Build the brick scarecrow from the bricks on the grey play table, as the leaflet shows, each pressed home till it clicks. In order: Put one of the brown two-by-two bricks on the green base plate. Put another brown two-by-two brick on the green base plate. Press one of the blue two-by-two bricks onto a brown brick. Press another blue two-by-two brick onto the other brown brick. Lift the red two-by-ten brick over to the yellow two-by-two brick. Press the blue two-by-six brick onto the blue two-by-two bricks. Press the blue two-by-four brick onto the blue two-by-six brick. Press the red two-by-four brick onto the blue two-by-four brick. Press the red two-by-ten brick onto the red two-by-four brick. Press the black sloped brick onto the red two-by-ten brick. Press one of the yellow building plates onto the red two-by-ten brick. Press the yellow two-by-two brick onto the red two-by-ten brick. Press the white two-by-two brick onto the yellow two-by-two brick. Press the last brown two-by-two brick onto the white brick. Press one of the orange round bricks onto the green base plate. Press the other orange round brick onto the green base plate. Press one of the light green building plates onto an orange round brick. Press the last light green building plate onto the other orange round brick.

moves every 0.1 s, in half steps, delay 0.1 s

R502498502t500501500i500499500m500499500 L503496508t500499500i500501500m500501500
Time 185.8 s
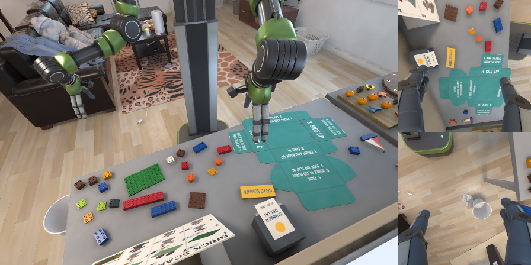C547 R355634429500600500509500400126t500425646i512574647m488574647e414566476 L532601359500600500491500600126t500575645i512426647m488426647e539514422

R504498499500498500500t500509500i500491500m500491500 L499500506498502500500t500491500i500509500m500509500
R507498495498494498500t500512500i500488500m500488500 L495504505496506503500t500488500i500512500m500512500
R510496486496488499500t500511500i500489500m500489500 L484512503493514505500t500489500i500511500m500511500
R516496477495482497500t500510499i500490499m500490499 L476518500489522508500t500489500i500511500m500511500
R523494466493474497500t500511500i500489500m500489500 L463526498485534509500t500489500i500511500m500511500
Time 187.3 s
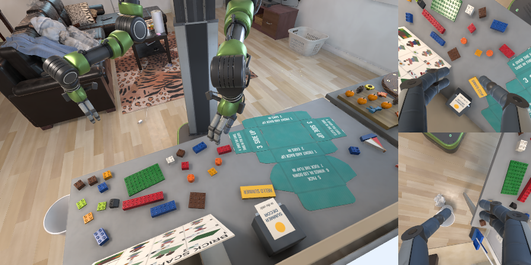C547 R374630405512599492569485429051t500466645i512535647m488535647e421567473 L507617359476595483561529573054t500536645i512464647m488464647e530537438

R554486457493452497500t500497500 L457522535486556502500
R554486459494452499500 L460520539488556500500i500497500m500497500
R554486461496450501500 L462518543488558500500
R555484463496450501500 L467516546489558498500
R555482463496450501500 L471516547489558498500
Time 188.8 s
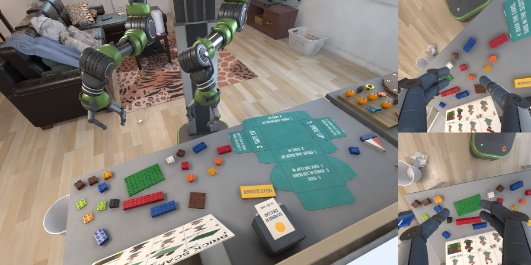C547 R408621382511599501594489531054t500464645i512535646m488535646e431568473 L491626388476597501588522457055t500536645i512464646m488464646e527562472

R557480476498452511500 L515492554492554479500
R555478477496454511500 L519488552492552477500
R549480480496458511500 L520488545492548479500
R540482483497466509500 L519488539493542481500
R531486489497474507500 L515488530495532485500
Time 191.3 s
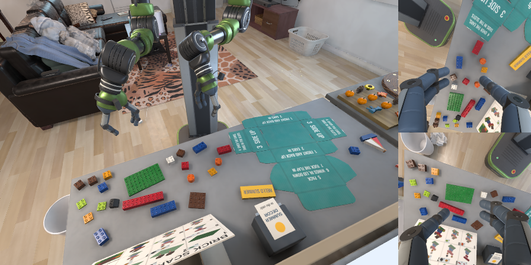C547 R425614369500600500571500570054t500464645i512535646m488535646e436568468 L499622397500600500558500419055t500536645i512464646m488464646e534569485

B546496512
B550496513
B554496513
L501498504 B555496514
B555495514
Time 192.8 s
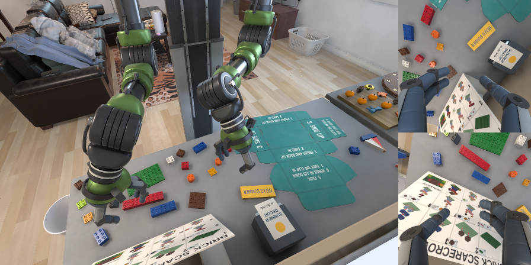C547 R446615299500600500563500578054t500464645i512535646m488535646e446568399 L516622335500600500567500426055t500536645i512464646m488464646e542569427

hold
hold
hold
hold
hold
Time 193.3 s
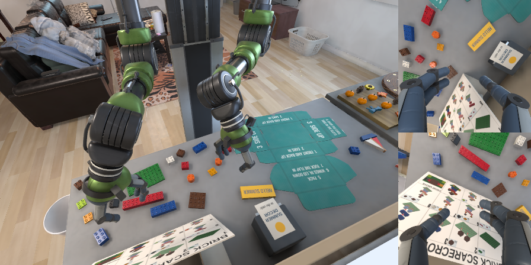C547 R446615300500600500563500578054t500464645i512535646m488535646e446568399 L516622336500600500567500426055t500536645i512464646m488464646e541569427

hold
hold
R501502504 L501502504
R500514502e501516496 L500516502e499516496
R502532500e501534496 L502534500e499534496
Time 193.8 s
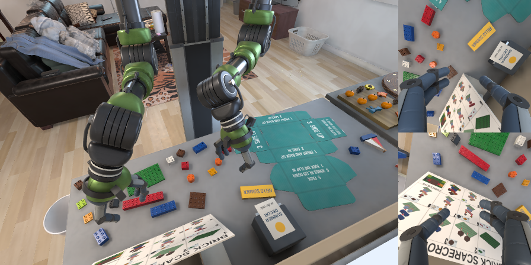C547 R446615300500600500563500578054t500464645i512535646m488535646e446568399 L516623336500600500567500426055t500536645i512464646m488464646e541569427

R502550500e500550498 L502550500e500550498
R502556502e500554498 L502556502e500554498
R500552502e500554498 L500552502e500554498
R501538504e500544498 L501538504e500544498
hold
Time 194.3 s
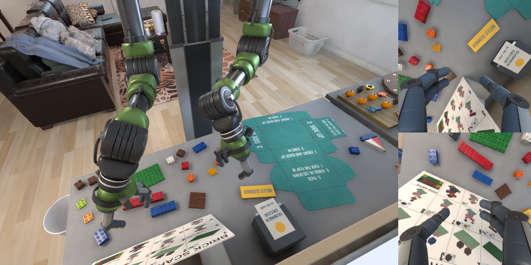C547 R446626300500600500563500578054t500464645i512535646m488535646e446577399 L516633336500600500567500426055t500536645i512464646m488464646e541578427

hold
hold
R493504507500502500500t500498500i500502500m500502500 L511504504t500502500i500498500m500498500
R482508513500506500500t500495500i500505500m500505500 L522506509500498500500t500505500i500496500m500496500
R462516525500514500500 L545510517500496500500
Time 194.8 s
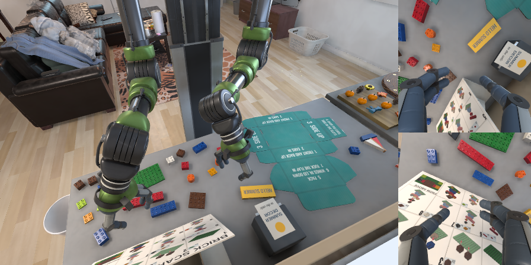C547 R445628300500600500563500577056t500463645i512536646m488536646e446581399 L517635336500600500567500426056t500537645i512464646m488464646e541582427

R443524536500524500500 L567514523500494500500
R421536550500534500500 L592520531500490500500
R407542560500542500500 L609526537500488500500
R397548566500548502500 L620528541500486500500
R393548566500552502500 L625530542500486500500
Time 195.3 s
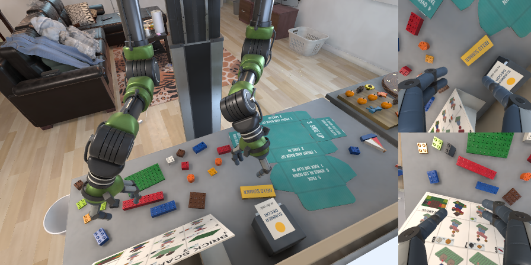C547 R428636310501600500581499559064t500459645i512540646m488540646e443583407 L536640342500600500572501431063t500541645i512461646m488461646e548584437

R391550567500556502500 L627528542498484500500
R391550567500558502500 L627530542500484498500
R392552569500560502500 L626528540500484498500
R391550567500562502500 L627530542500482498500
R391550567500562502500 L627530542500482498500
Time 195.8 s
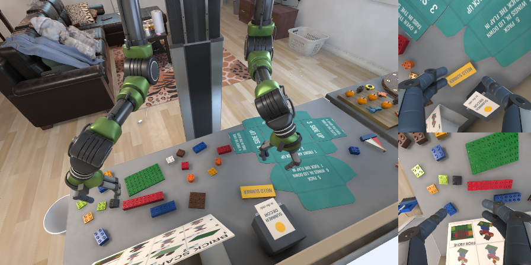C547 R405647323501600500598499520064t500459645i512540646m488540646e440583411 L563646351499600500580501440063t500541645i512461646m488461646e551584448

R391548567500562502500 L627530542500482498500
R391548567500560502500 L627530542500482498500
R391548567500560502500 L627530542500482498500
R391550567500558502500 L626528540500482498500
R391550567500556502500 L626528540500482498500
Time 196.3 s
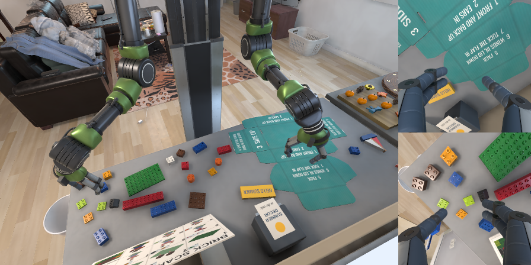C547 R383656335500600500598499480064t500459645i512540646m488540646e436583409 L587652359499600500586501450063t500541645i512461646m488461646e550584451

R391550567500554502500 L626528540500482498500
R395548566500550500500 L627530542500482498500
R407546560500542500500 L627530542500482498500
R421540550500534502500 L629528542500482498500
R445532535500522502500 L628528540500482498500
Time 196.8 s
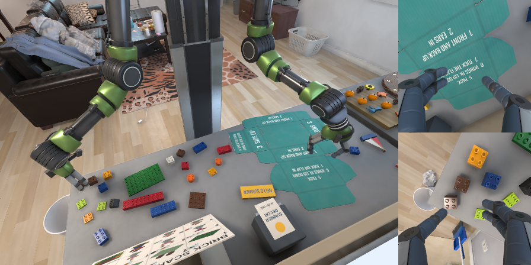C547 R361667348501600499584499446064t500459645i512540646m488540646e427580403 L613658368499600500592501462063t500541645i512461646m488461646e551584447

R465524522500514502500 L628528540500484498500
R484514511 L628530540500484498500
R495506507 L629530542500484498500
L627528542500486498500
L622528541500486500500
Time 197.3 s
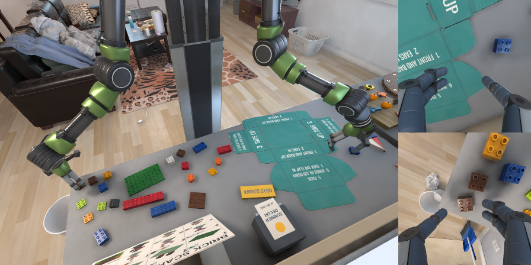C547 R355672352500600500579500439064t500459645i512540646m488540646e421578399 L640665377499600500596500473063t500541645i512461646m488461646e561583438

L609526537500488500500
L594526531502490498500
L567522523502494498500
L541520515
hold
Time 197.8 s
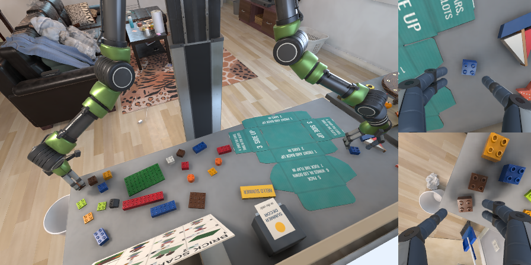C547 R355671352500600500579500439064t500459645i512540646m488540646e421578399 L661671384500600500598500480063t500541645i512461646m488461646e577579430

hold
L500500502
hold
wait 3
R498500500
R498500498 L500500500
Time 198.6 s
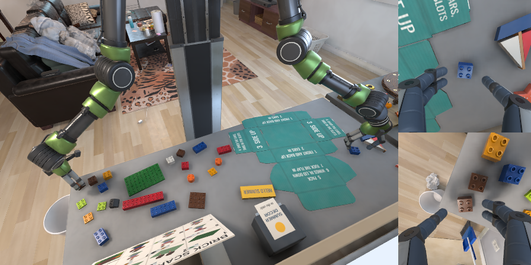C547 R355671352500600500579500439064t500459645i512540646m488540646e421578399 L662672384500600500598500481063t500541645i512461646m488461646e579578429

hold
hold
hold
R500504502t500504500i500496500m500496500
R500512502t500512500i500488500m500488500
R500524502
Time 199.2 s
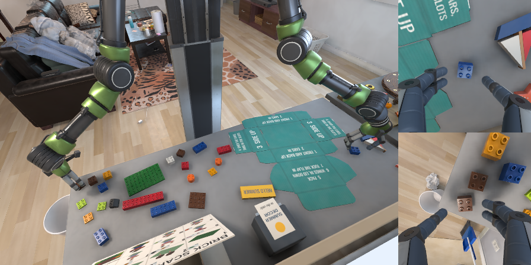C547 R355672351500600500579500439063t500459645i512539646m488539646e420578399 L662672384500600500598500481063t500541645i512461646m488461646e579578429

R500532502t500512500i500488500m500488500
R502532502t500508500i500492500m500492500
R502524502t500507499i500495499m500495499
R500512500t500502500i500498500m500498500
R500506502502500500500t500502500i500498500m500498500
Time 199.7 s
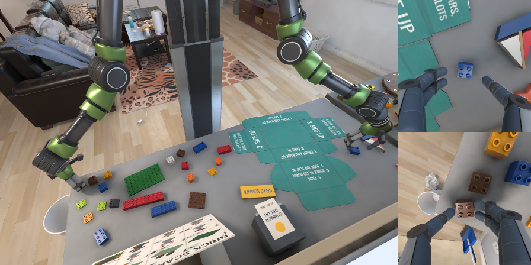C547 R355678351500600500579500439033t500475645i512525646m488525646e418576396 L662672384500600500598500481063t500541645i512461646m488461646e579578429

Rt500511497i500491498m500491498
Rt500502500i500498500m500498500
Rt500505499i500496499m500496499
Rt500513496i500489497m500489497
Rt500520492i500484495m500484495
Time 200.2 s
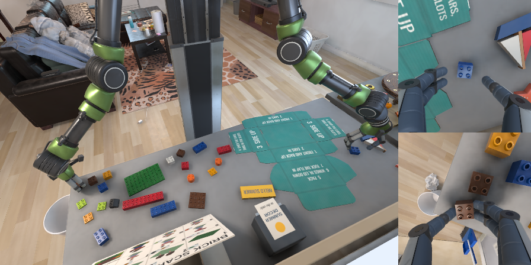C547 R355678351500600501579500439029t500477645i512523646m488523646e417575395 L662672384500600500598500481063t500541645i512461646m488461646e579578429

R500496502t500518493i500486496m500486496
R500488502t500517494i500486496m500486496
R502476502498502500500t500515495i500487496m500487496
R515454504490514500500t500514495
R534438507480532499500t500513496i500488497m500488497
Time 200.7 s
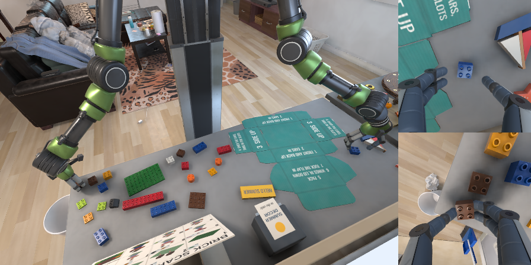C547 R355676351500600500579500439026t500479644i512522646m488522646e419577397 L662672384500600500598500481063t500541645i512461646m488461646e579578429

R569444511467556497500t500512496
R600462514459576495500
R620484515456590491500
R626496514460596488500t500511497i500489497m500489497
R626504512467600485500i500490497m500490497
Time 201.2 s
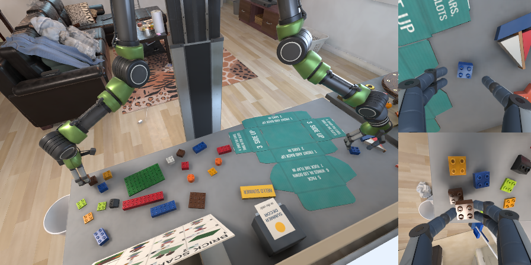C547 R372667353497597475542479412026t500479644i512522646m488522646e436583416 L662672384500600500598500481063t500541645i512461646m488461646e579578429

R624508512475602482500t500510497
R624508512484602478500i500491497m500491497
R626508512492604475500t500510497
R629508509503602471500
R633508508513600467500
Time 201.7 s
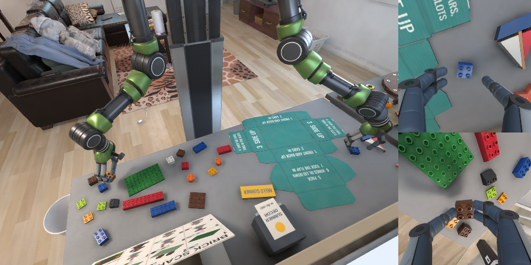C547 R396668355487593467477465409027t500478645i512522646m488522646e444584426 L662672384500600500598500481063t500541645i512461646m488461646e580578429

R637508508523592466500
R635510508531582465500
R625512508531566468500
R605516507530550475500
R576520506521532482500
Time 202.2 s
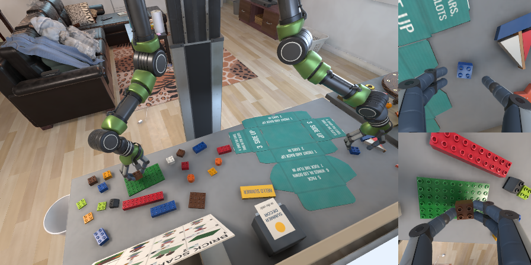C547 R426671357494600492418491443027t500478645i512522646m488522646e444584427 L662672384500600500598500481063t500541645i512461646m488461646e580578429

R545520505512518488500
R521516503505508493500
hold
R502502502
hold
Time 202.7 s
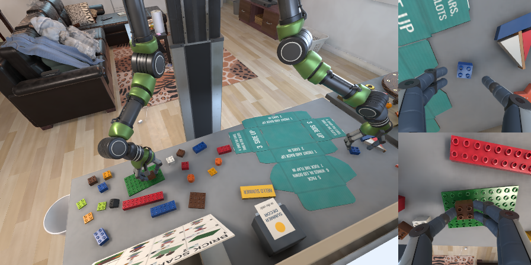C547 R435674358500600500412500452027t500478645i512522646m488522646e443584425 L662672384500600500598500481063t500541645i512461646m488461646e580578429

hold
hold
R498506500498500502500
R498512500497502505500
R498514500
R498510502496500503500
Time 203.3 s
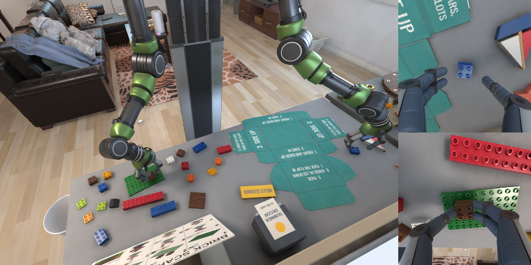C547 R435675358498600499412498453027t500478645i512522646m488522646e443584425 L662672384500600500598500481063t500541645i512461646m488461646e580578429

R498508500
R498508502
R498510502500500500500
R498512502
hold
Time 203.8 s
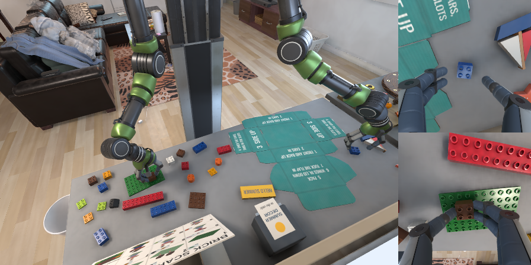C547 R435677358498600498412497453026t500478645i512522646m488522646e443584425 L662672384500600500598500481063t500541645i512461646m488461646e580578429

hold
R498506502
Rt500511496i500490497m500490497
hold
hold
R498506502t500512496i500489497m500489497
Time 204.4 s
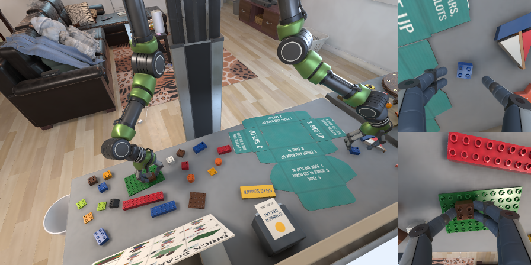C547 R435677358498600498412497453026t500478644i512522646m488522646e443584425 L662672384500600500598500481063t500541645i512461646m488461646e580578429

R498508502t500514496i500488497
R498512502m500488497
R499514504
hold
hold
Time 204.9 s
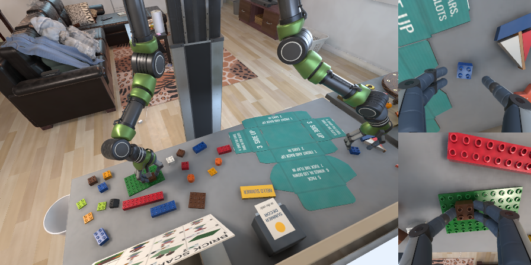C547 R435677358498600498412497453026t500479644i512522646m488522646e443584425 L662672384500600500598500481063t500541645i512461646m488461646e580578429

R498508502
R498504502
hold
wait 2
R498502502t500511497i500491498m500491498
R498500502t500504499i500497499m500497499
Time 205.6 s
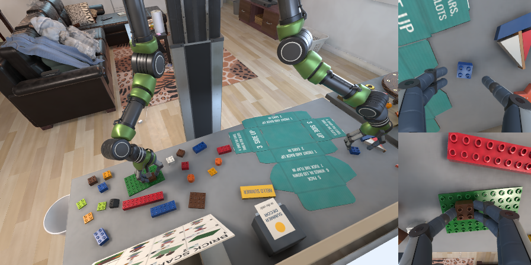C547 R435677358498600498412497453026t500479644i512522646m488522646e443584425 L662672384500600500598500481063t500541645i512461646m488461646e580578429

Rt500499500i500501500m500501500
R498500502t500498500i500502500m500502500
R499494504t500497500i500503500m500503500
R495484507500502500500t500496500i500504500m500504500
R487470520500510500500t500487500i500512500m500512500
R473460533500522500500t500484501i500514500m500514500
R441464534500542498500i500512500m500512500
